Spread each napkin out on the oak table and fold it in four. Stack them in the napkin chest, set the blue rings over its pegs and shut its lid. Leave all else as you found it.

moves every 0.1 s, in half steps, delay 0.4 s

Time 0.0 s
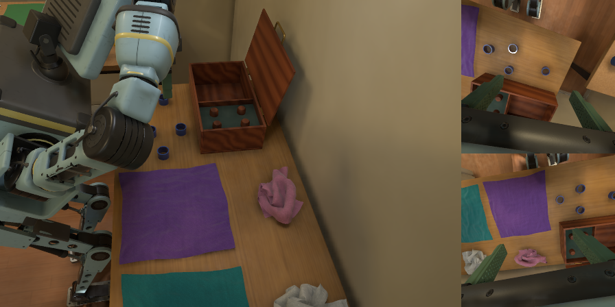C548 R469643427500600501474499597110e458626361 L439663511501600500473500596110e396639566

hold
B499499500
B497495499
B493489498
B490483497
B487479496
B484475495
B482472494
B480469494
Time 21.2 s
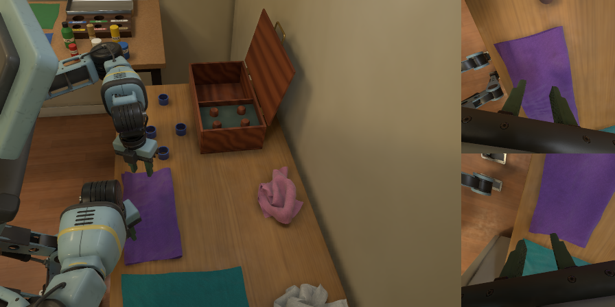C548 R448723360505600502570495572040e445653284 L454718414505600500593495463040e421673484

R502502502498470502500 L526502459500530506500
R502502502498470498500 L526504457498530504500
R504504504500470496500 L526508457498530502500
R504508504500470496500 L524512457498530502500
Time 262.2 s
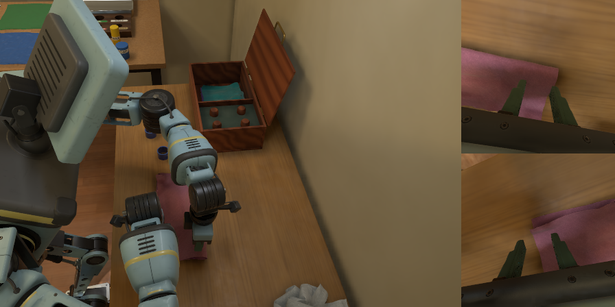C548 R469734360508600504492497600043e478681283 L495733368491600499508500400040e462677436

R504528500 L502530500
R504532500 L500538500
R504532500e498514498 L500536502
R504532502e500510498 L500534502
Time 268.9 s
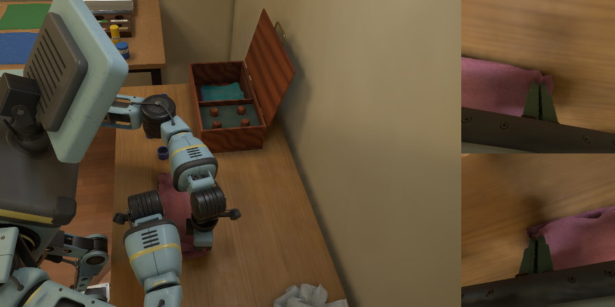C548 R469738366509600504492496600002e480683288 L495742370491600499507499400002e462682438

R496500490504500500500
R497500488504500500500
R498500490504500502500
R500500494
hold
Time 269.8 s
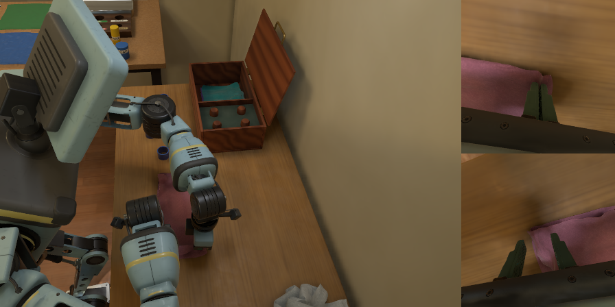C548 R469738363508599508492493599042e479684284 L495742370491600499507499400002e462682438

R502528500
R500518500
hold
hold
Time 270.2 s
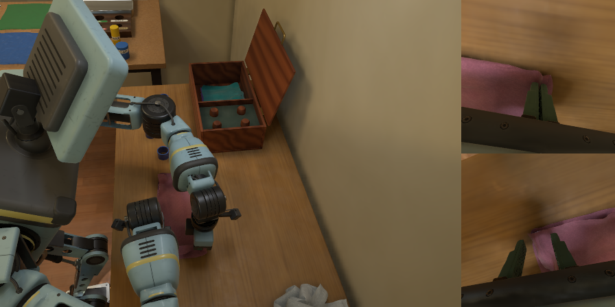C548 R469742363507599507492493599042e478687284 L495742370491600499507499400002e462682438

R500506506502500500494
R499506512
R499506518502500500494
R497506522
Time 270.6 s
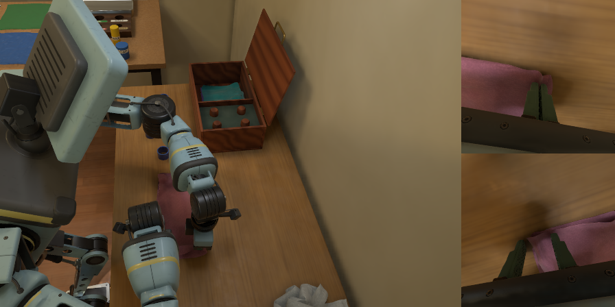C548 R469744363508599507492494599042e478688284 L495742370491600499507499400002e462682438

R497506520504500500494
R499504518
R499504514504500500494
hold
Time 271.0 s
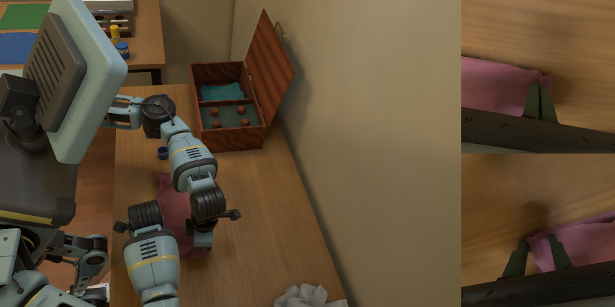C548 R469744364508600506492495600035e480688287 L495742370491600499507500400002e462682438

R500504506504500500494
hold
R500504504502500500494
hold
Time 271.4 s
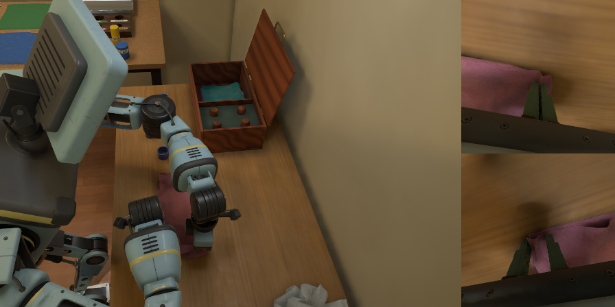C548 R469745367508600506492494600026e480688289 L495742370491600499507499400002e462682438

R502504502502502500495
hold
R500504498500500500497
R500502500
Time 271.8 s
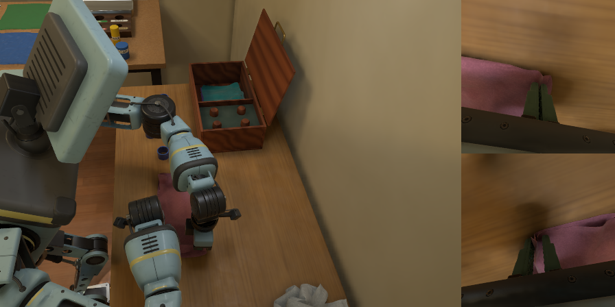C548 R469745367508599507492493599015e480688289 L495742370491600499507499400002e462682438

R500492504498500500497 L500490504
R500478510e507480514 L500476510
R499464518498500498500 L499462518498498500500
R499454524 L497456522496498500500
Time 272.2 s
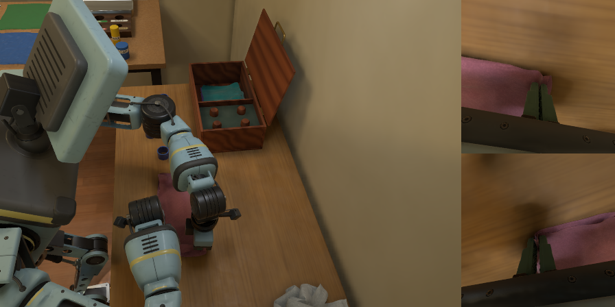C548 R469745367508599508492493599006e480688288 L495742370491600499507499400002e462682438

R497454530496500500500 L497456528496500500500
R497458532 L497460530496500500500
R499466528496500500500 L499470526
R499478520 L499482518
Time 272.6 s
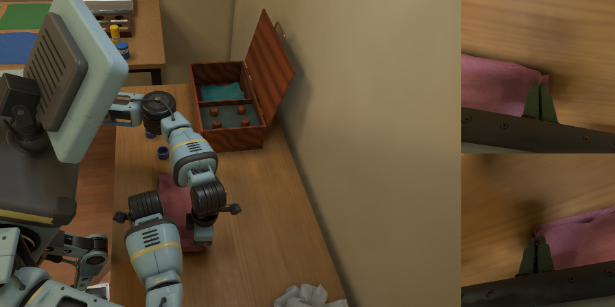C548 R468739370508599507492494600003e482684293 L495736373492600498508498400002e462679443

R500490510 L500490508
Le498488504
L500500500
hold
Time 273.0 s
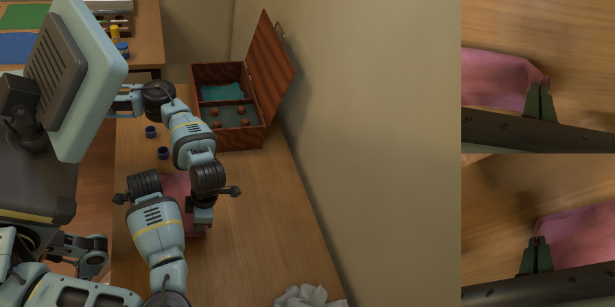C548 R468730377508600504492497600003e484679301 L494728379492600495508496400002e462676449

hold
hold
hold
Re500520504
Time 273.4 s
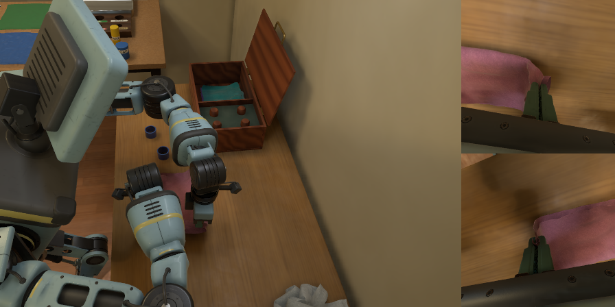C548 R468729377508600504492497600003e484679302 L494727380492600495508496400002e462674449

Re500536504
R500498500e500536504 L500498500
R500490506e502516510 L500492506498500500500
R497484514498498500500 L497484514
R497476524496498500500 L499476522496500500500
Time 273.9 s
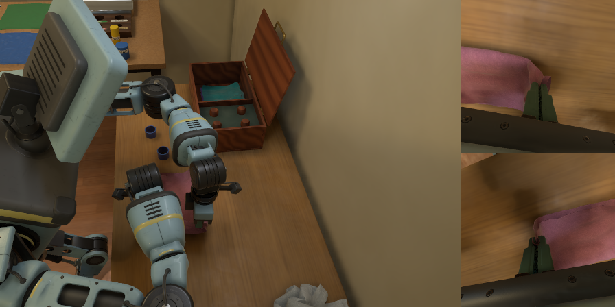C548 R468730377508600504492497600003e484683302 L494728380492600495508496400002e462675449

R497470530496500500500 L499472528496500500500
R498470534496500498500e504464542 L497472532496500500500
R496472536496500500500e502450540 L496472534496500500500
R496472540496500500500e500456546 L496474538496500500500
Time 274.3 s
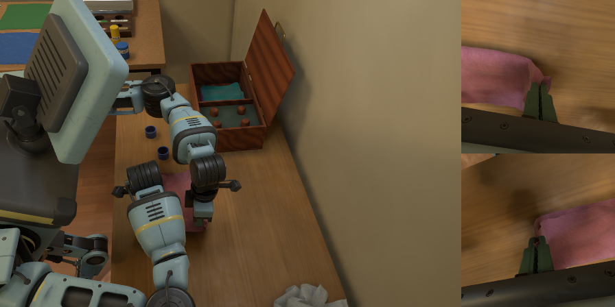C548 R468727379508600503491498600003e485683306 L494725382492599494508495400002e461674453

R496472542496500500500 L496476540496498500500
R496476544496500500500 L498480540494498500500
R496484544496498498500e494472550 L498486542494500500500
R496496546496498498500e490462552 L496496542496500500500
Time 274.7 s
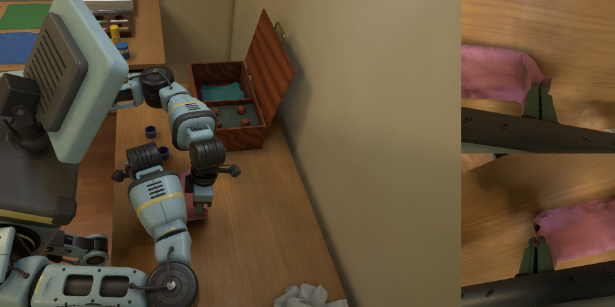C548 R467720387509600500492501600003e486674316 L493719389492599491508491401002e459671461

R496504546494500500500e490476552 L496506542496500500500
R496512546494500500500e490496554 L496516542494500500500
R496518546e490504550 L496520542494500500500
R496522544496498500500e488504549 L496522542494498500500
